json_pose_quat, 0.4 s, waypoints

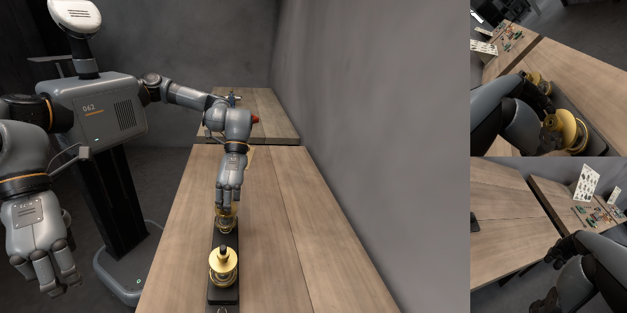R 530 -346 200, 0 0 -100, 90 -43 0, 62, tips 17 7 124, 27 86 125, 6 86 125, -13 40 67. L 635 -12 145, 1 1 -100, -41 91 1, 26, tips 17 -26 122, 25 -68 124, 6 -69 125, -13 -41 59. Base. Camera 890 -379 564, -45 72 -52, 84 54 2
{"right": {"position": [0.530, -0.346, 0.200], "rotation": [0.000, 0.845, 0.534, -0.002], "gripper": 0.062, "thumb": [0.017, 0.007, 0.124], "index": [0.027, 0.086, 0.125], "middle": [0.006, 0.086, 0.125], "ring": [-0.013, 0.040, 0.067]}, "left": {"position": [0.635, -0.012, 0.145], "rotation": [0.004, -0.209, 0.978, 0.004], "gripper": 0.026, "thumb": [0.017, -0.026, 0.122], "index": [0.025, -0.068, 0.124], "middle": [0.006, -0.069, 0.125], "ring": [-0.013, -0.041, 0.059]}, "base": [0.000, 0.000, 0.000]}

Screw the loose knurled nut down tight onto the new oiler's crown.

{"right": {"position": [0.531, -0.346, 0.200], "gripper": 0.063, "ring": [-0.013, 0.041, 0.065]}, "left": {"position": [0.635, -0.013, 0.144], "rotation": [0.003, -0.581, 0.814, -0.001], "gripper": 0.025, "thumb": [0.018, -0.026, 0.123], "index": [0.025, -0.067, 0.124], "middle": [0.006, -0.069, 0.124], "ring": [-0.013, -0.041, 0.060]}, "base": [0.000, 0.000, 0.001]}
